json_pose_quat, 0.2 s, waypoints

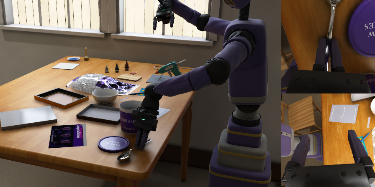R 407 -68 326, -15 81 -57, 97 3 -22, 68. L 329 475 14, 12 41 -91, 96 -27 0, 8. Camera -1 1486 580, 29 -89 -34, -95 -32 1
{"right": {"position": [0.407, -0.068, 0.326], "rotation": [0.395, -0.653, -0.598, -0.245], "gripper": 0.068}, "left": {"position": [0.329, 0.475, 0.014], "rotation": [0.131, -0.779, -0.588, -0.173], "gripper": 0.008}}

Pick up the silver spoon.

{"right": {"position": [0.408, -0.068, 0.325], "rotation": [0.395, -0.653, -0.598, -0.246]}, "left": {"position": [0.328, 0.469, 0.032], "rotation": [0.125, -0.793, -0.571, -0.172], "gripper": 0.000}}
